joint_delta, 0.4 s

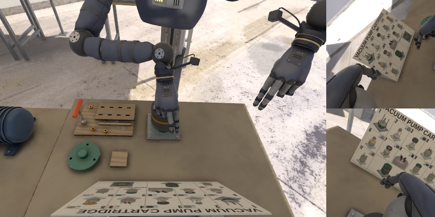R joints 53 10 -81 103 22 -79 76, 454 117 989, -5 17 -99, 97 26 0, 96, tips 15 -12 123, 24 106 124, 6 106 126, -10 40 66, -21 39 59. L joints 68 97 -68 125 90 -51 4, 422 370 1150, 0 0 -100, -91 42 0, 96, tips 15 12 123, 23 -105 125, 7 -106 126, -10 -40 66, -21 -39 60. Torso joints 837. Base. Camera 864 145 1490, -65 -11 -75, -23 97 6

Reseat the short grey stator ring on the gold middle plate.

R493504496500493506501500t500500501i499501500m500500500r500500500l501500500 Lt500500500i500499500r500500500l500500499 B500500500
